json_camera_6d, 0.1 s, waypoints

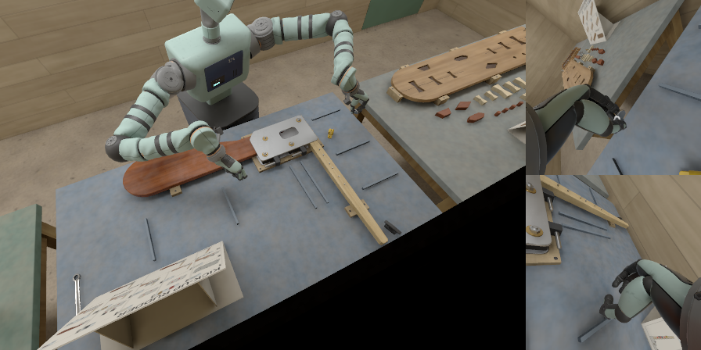R -96 5 876, 2 52 85, 85 44 -29, 8, tips 15 24 91, 14 55 92, 5 36 62. L 392 -271 1029, 2 52 86, -98 17 -7, 8, tips 13 -28 105, 18 -46 106, 4 -49 106. Base. Camera 845, -3 -52 -85
{"right": {"position": [-0.096, 0.005, 0.876], "rotation": [0.522, -0.735, 0.434, 0.853, 0.437, -0.286], "gripper": 0.008, "thumb": [0.015, 0.024, 0.091], "index": [0.014, 0.055, 0.092], "middle": [0.005, 0.036, 0.062]}, "left": {"position": [0.392, -0.271, 1.029], "rotation": [0.182, 0.840, -0.512, -0.983, 0.168, -0.073], "gripper": 0.008, "thumb": [0.013, -0.028, 0.105], "index": [0.018, -0.046, 0.106], "middle": [0.004, -0.049, 0.106]}, "base": [0.000, 0.000, 0.000]}

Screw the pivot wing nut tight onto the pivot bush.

{"right": {"position": [-0.094, 0.003, 0.877], "rotation": [0.522, -0.735, 0.434, 0.853, 0.436, -0.286], "gripper": 0.009, "thumb": [0.014, 0.024, 0.091], "index": [0.014, 0.054, 0.092], "middle": [0.005, 0.036, 0.062]}, "left": {"position": [0.394, -0.271, 1.029], "rotation": [0.175, 0.839, -0.516, -0.984, 0.162, -0.069], "gripper": 0.000, "thumb": [0.013, -0.036, 0.102], "index": [0.017, -0.043, 0.105], "middle": [0.004, -0.043, 0.103]}, "base": [-0.002, -0.014, 0.009]}
